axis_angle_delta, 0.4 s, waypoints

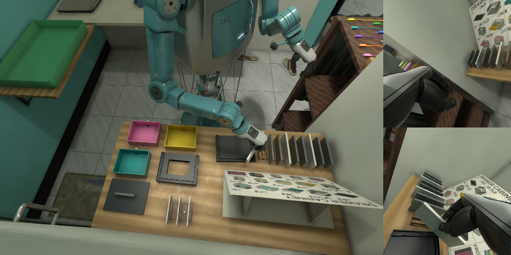R 485 -176 106, 12 12 -99, 94 31 15, 2, tips 16 38 124, 21 55 125, 5 54 125. L 390 152 227, 8 7 -99, -96 -25 -9, 16, tips 15 -31 124, 21 -62 125, 4 -62 125. Base. Camera 601 -555 878, -40 26 -88, 63 77 -6

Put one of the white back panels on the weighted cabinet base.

right position: -1.1 -3.0 0.0; rotation: -0.01 0.15 -0.99 28.2; gripper: 0.0; thumb: 0.1 1.6 -0.6; index: -0.1 -1.0 -0.4; middle: 0.0 -0.6 -0.3
left position: 0.0 0.0 0.0; gripper: 1.6; thumb: 0.0 0.0 0.0; index: 0.0 0.0 -0.1; middle: 0.0 0.0 0.0
base: 0.0 0.0 0.0
